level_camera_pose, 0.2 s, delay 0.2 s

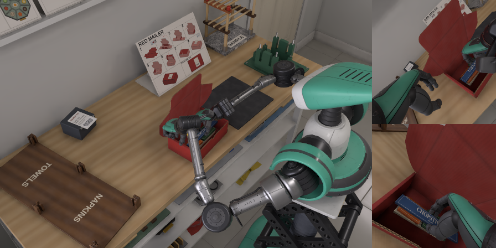R 73 1257 1187, 0 100 0, -80 0 60, 21, tips 15 23 125, 24 59 125, 7 58 125, -10 43 56, -22 41 51. L -31 1129 1021, 0 100 1, 54 1 -84, 28, tips 15 -25 124, 24 -69 125, 7 -68 125, -10 -40 66, -21 -39 60. Base. Camera 1330, 0 71 70, 100 0 0
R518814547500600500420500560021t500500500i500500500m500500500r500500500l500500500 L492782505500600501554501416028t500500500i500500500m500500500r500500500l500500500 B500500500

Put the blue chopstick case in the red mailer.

R516821548500600500420500560006t500505499i500498499m500497499l501499501 Ll501500500
